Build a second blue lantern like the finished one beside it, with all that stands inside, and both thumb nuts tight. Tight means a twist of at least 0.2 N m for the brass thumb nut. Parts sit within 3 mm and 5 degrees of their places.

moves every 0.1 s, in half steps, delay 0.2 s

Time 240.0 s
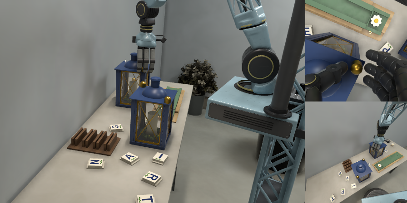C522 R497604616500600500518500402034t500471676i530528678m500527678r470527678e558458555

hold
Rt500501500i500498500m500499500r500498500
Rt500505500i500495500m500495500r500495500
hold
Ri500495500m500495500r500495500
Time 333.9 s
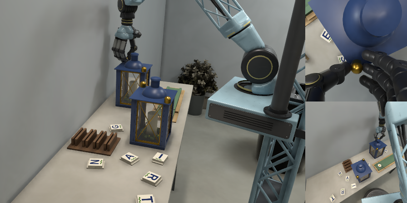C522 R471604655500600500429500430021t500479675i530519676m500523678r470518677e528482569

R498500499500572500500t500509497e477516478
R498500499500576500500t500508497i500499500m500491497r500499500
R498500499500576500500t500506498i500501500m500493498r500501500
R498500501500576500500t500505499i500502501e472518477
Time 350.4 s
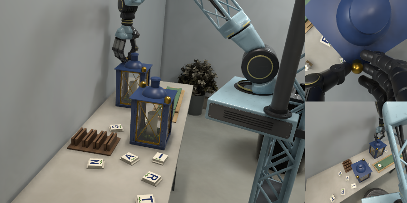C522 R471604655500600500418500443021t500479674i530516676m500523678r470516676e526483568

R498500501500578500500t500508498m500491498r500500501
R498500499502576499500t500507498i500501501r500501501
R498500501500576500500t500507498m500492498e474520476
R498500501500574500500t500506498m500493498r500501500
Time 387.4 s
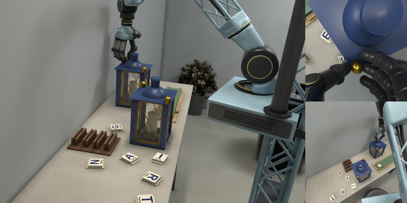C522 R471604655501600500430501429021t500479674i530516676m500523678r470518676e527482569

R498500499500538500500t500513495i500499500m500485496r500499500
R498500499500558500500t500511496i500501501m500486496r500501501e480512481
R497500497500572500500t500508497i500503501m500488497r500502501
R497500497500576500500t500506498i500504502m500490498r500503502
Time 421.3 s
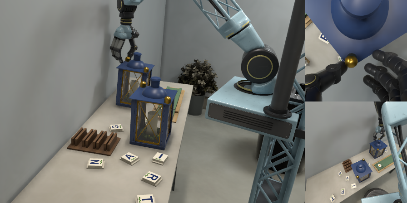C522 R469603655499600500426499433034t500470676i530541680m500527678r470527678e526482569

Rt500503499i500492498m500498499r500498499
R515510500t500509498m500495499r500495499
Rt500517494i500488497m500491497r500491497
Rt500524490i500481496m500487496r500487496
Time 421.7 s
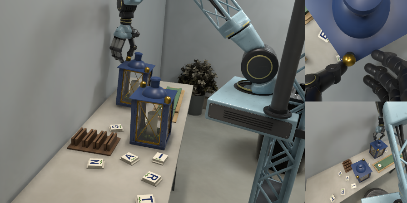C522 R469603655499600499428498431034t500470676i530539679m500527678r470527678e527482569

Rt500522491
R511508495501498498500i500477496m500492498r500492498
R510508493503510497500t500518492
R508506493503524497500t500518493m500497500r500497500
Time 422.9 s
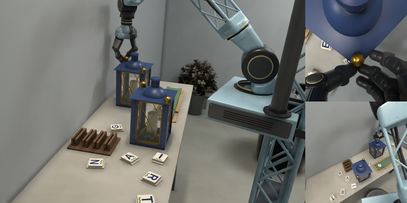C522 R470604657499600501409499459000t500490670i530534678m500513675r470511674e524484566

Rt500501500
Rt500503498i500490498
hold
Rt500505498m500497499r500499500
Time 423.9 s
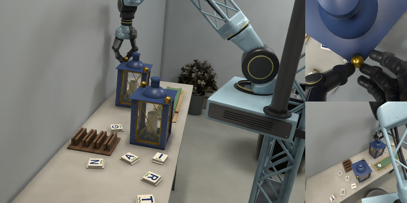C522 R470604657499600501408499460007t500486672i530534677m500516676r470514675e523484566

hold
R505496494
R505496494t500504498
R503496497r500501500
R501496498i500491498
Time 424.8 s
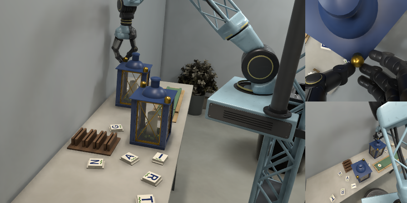C522 R469604657499600501408499460007t500487672i530534678m500516676r470515675e523485566

R501492502
R502494501499500502500
R504496501t500505499i500490499m500492498r500496500
Rt500503500
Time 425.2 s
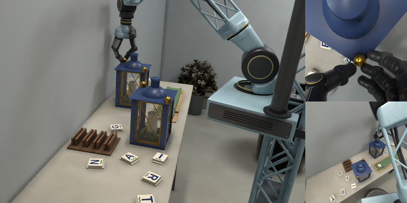C522 R469603658499600501408499460008t500489670i530528676m500521677r470515675e523485567

R502498501r500497500
R503500503t500486506i500495502m500500501r500507503
R503500503501502502500i500495502
R503500503i500494501
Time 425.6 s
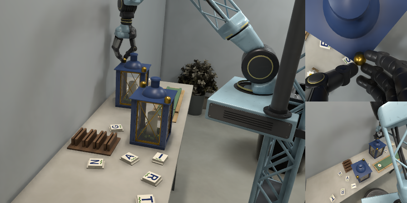C522 R468603658498600500409498459004t500492670i530524677m500519678r470512675e524485568

Ri500493500
R502502506i500492499
R502502508i500492499r500501500
R502502508i500492498m500499499
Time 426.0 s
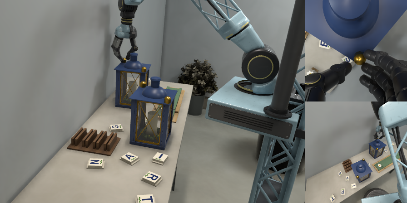C522 R468603658497600500409497460019t500479676i530523679m500521679r470519678e524484568

R503502510502502501500i500491498
R503502510i500491497
R503502510i500490497
R503502512501500502500
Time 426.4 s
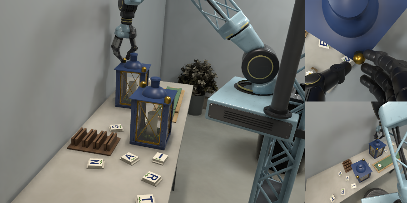C522 R468603658496600500409497460018t500478676i530523680m500520678r470520678e524484568

R503502512i500489496
R505502511502502501500
Ri500488496
Ri500487496
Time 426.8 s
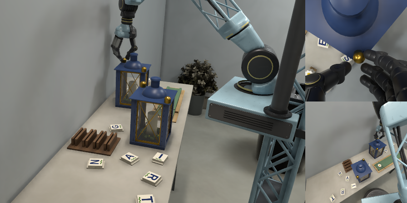C522 R468603659495600500409495459018t500478676i530523679m500520678r470520678e525484569

Ri500487496
hold
Ri500486495
hold
Ri500485495
Ri500485495
hold
Rt500499500m500501500r500501499
Ri500485494r500501500
R504500507t500497500i500486494m500503500r500502500
hold
R506500505t500497500i500488495r500503500
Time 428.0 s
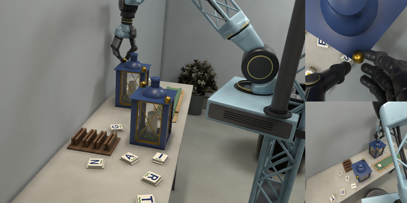C522 R467603659494600501409495460020t500478676i530522678m500520678r470521678e525484569

R506500505i500490495m500502500
R505500503t500498500i500491496m500502500r500503500
Rt500498500i500492496m500502500
R504498501t500498500i500494497m500502500r500502500
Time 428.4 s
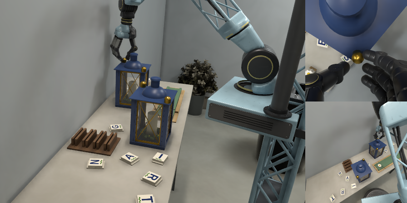C522 R467603658495600501409495460025t500475676i530521677m500523678r470523678e525484568

R503498497t500496500i500497498m500504500r500503500
R502500493499500498500t500498500m500502500r500502500
R503500489499498498500t500496500i500502499m500504500r500504500
R500500487499494496500i500504500
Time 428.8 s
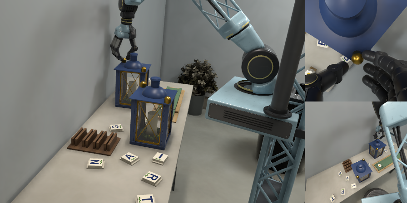C522 R467603658495600501409496460031t500472676i530520676m500526678r470526678e525484568

R502498487499490496500i500508502
R500500487499488496500i500508503
R503500489501488496500e493502492
R502500491501490496500
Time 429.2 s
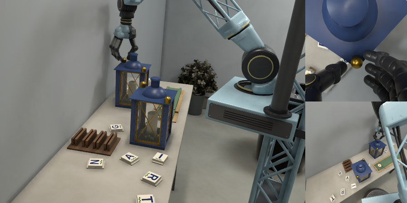C522 R468603655497600500411498455036t500469676i530524676m500529678r470529678e525483567

R500500492499494496500
R501500498
R502500499499498498500i500501500
hold
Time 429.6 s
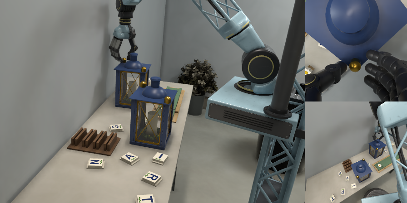C522 R468603653500600500414500449037t500469676i530528678m500529678r470529678e524483565

R500500500500500500500
hold
hold
hold
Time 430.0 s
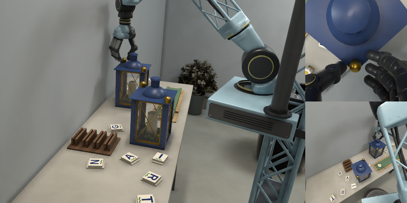C522 R468603653500600500414500449037t500469676i530529678m500529678r470529678e524483565

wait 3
R501500502500486500500
R503500503500474500500t500501500i500499500m500499500r500498500
R503500503500470500500t500503500
R500502500500472500500t500501500
R500504500500482500500t500503500i500499500m500499500
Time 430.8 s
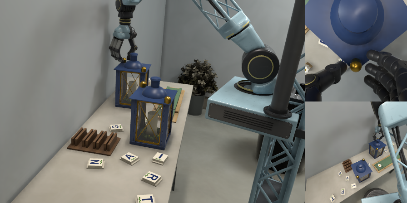C522 R468603654500600500419500441037t500469676i530529678m500529678r470529678e525483566

R500504500500492500500t500499500
R501504502
R500502500t500499500
hold
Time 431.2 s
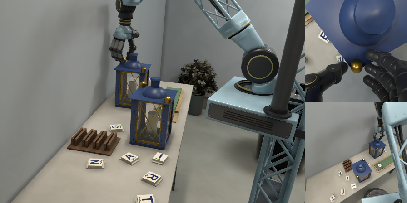C522 R469604654500600500429500430034t500471676i530528678m500528678r470527678e526482568

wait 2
Rt500504500i500497500m500497500r500496500
Rt500505500i500496500m500496500r500495500
R500500500500498500500t500505500i500496500m500496500r500495500
Rt500505500i500496500m500496500r500495500
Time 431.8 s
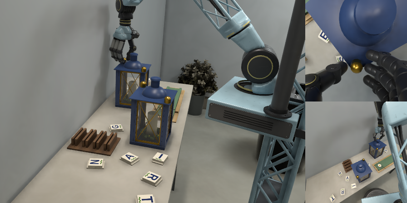C522 R469604654500600500429500430034t500470676i530527678m500527678r470527678e526483568

Rt500504500i500496500m500496500
Rt500505498i500498499m500498499r500497499
Rt500511496i500496498m500495498r500495498
Rt500513495i500495498m500493498r500494498
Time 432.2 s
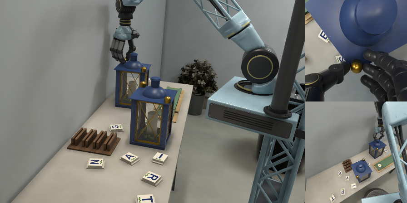C522 R468604654500600500429500429024t500476676i530522678m500523678r470520678e526483568

R500500500500508500500t500511496i500496499r500496499
R499498498500520500500r500498499
R499498498500528500500t500510497i500497500m500490498r500498500e488506487
R499500498500534500500t500509497i500499500m500491498
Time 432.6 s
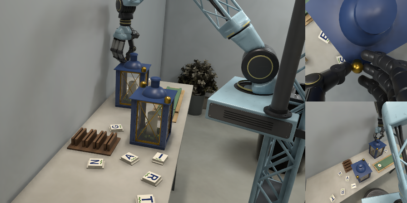C522 R469604654500600500426500432021t500479675i530517676m500524678r470515676e526483568

R498500499500534500500t500508497r500499500
R499500498500530500500t500507498i500501501m500493498r500501500
R499500498500522500500t500505499i500502501m500494499
R498500499500512500500t500504499m500495499r500502501
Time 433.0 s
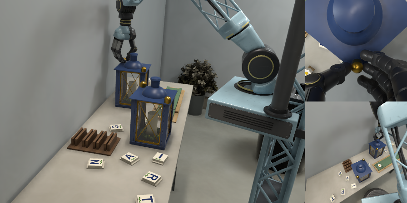C522 R469604654500600500413500451021t500479675i530516676m500523678r470514676e524484566

Rt500504499i500502501r500502501
Rt500503499i500502501m500496499r500503501
Rt500502499i500502501m500497499
R500500500500506500500t500501499i500502500
R500500500500518500500i500502500r500502500
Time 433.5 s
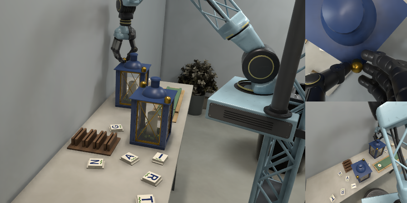C522 R469604654500600500409500459022t500478676i530518677m500523678r470516677e523484565

R499500498500526500500t500503499r500501500
R499500498500530500500t500504499i500500499m500496499r500499500e488510487
R499500498500530500500i500499500r500499500
R500500500500528500500t500506499
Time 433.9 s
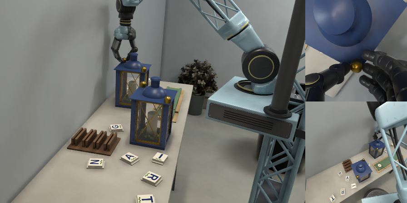C522 R469604654500600500405500469023t500477676i530520678m500523678r470518677e522485564

R500500500500522500500t500507498i500499500m500496499r500499500
Rt500506498
Rt500503499i500501500m500497499r500501500
Ri500501500r500501500
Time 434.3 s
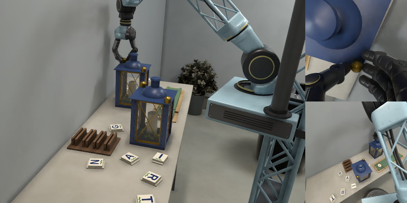C522 R469604654500600500401500489022t500478676i530520677m500522678r470518677e520486562

hold
R499500498500506500500t500504499
R499500498500516500500t500505498i500499500m500496499r500499500
R499500498500526500500
R499500498500530500500
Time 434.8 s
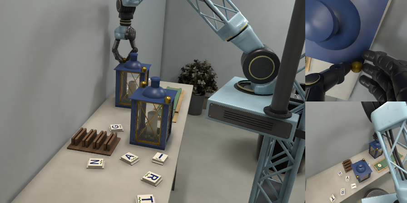C522 R469604654500600500400500492022t500477676i530520677m500522678r470518677e520487562

R499500498500530500500
R500500500500528500500e486510489
R498500499500520500500
R498500499t500504499
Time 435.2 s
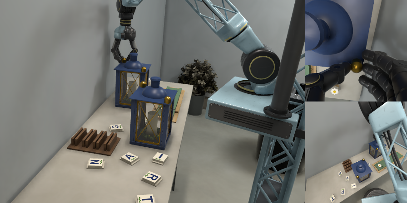C522 R469604654500600500401500512022t500477676i530519677m500522678r470517677e519488561

Rt500505499
Rt500506499i500499500r500499500
Rt500506498
R500500500500506500500
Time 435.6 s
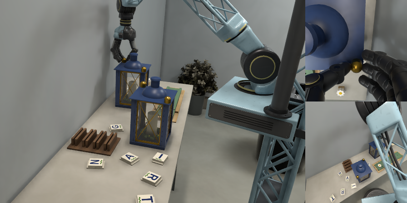C522 R469604654500600500402500521022t500477676i530519677m500522678r470517677e517489559

R498500501500516500500t500505499i500501500r500501500
R498500499500526500500t500504499m500497499
R498500499500530500500t500503499
R498500499500530500500
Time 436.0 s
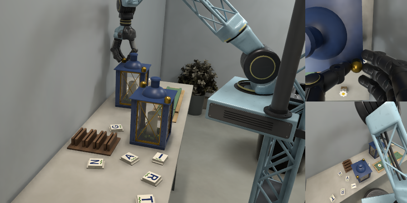C522 R469604654500600500404500529022t500477676i530519677m500522678r470517677e517489559

R498500499500526500500t500503499i500501500r500501500
R498500499500520500500
Rt500505498
Ri500499500r500499500
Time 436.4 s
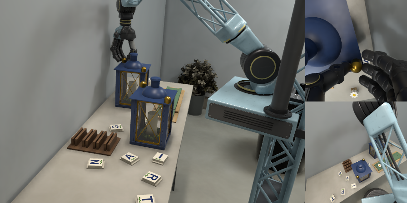C522 R469604654500600500412500548022t500477676i530520677m500522678r470518677e515490558

Rt500506498m500497499
R498500501t500507498m500496499
Rt500503499m500498499
Rt500499500i500501500m500501500r500501500
Ri500502500r500502500
Rt500499500m500501500
R500500500t500499500i500502500m500501500r500502500
Rt500499500i500502500m500502500r500502500
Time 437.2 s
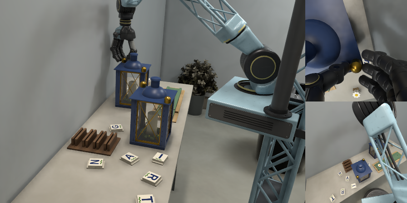C522 R469604654500600500414500550024t500475676i530520677m500523678r470518677e515491557

Rt500495500i500506500m500505500r500506500
Rt500494500r500507501
Rt500496500i500505501r500507501
hold
hold
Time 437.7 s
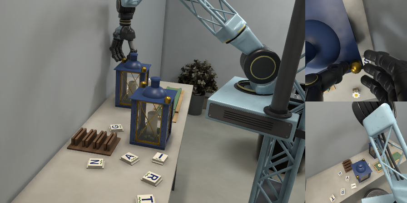C522 R468604654500600500413500550032t500472676i530525677m500526678r470523677e515491557

hold
R500496500500496500500
R502494499500490500500
R502494499500480500500e504496501
R502496499500466500500
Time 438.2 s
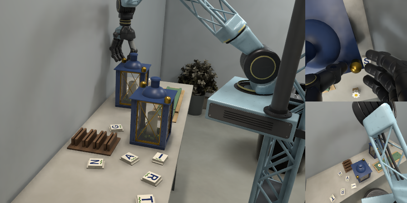C522 R468604654500600500413500549035t500470676i530527678m500528678r470527678e515490557

R499496498500440500500
R500498500500418500500e523480522
R501500502500408500500
R498500501500408500500
